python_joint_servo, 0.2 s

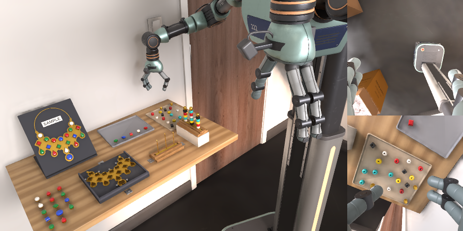R joints -13 63 97 62 -80 45, 375 -517 172, 0 0 -100, 77 -63 0, 64, tips 0 -41 140, 12 40 141, -12 40 141. L joints 16 99 128 -73 97 -52, 349 383 496, 0 0 -100, 0 -100 0, 126, tips 0 75 145, 12 -74 147, -12 -74 147. Torso joints 896. Base. Camera 630 745 739, -22 -84 -49, -95 29 -8
right.servo_j([-0.234, 1.102, 1.687, 1.082, -1.394, 0.791])
right.gripper.move(0.064)
right.move_thumb(0.000, -0.041, 0.140)
right.move_index(0.012, 0.040, 0.141)
right.move_middle(-0.012, 0.040, 0.141)
left.servo_j([0.282, 1.732, 2.242, -1.270, 1.693, -0.904])
left.gripper.move(0.126)
left.move_thumb(0.000, 0.075, 0.145)
left.move_index(0.012, -0.074, 0.147)
left.move_middle(-0.012, -0.074, 0.147)
torso.move(0.896)
base.move(0.000, 0.000, 0.000)

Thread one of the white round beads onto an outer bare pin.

right.servo_j([-0.306, 1.120, 1.685, 1.089, -1.308, 0.923])
right.gripper.move(0.049)
right.move_thumb(0.000, -0.033, 0.132)
right.move_index(0.012, 0.028, 0.130)
right.move_middle(-0.012, 0.028, 0.130)
left.servo_j([0.285, 1.729, 2.243, -1.271, 1.697, -0.902])
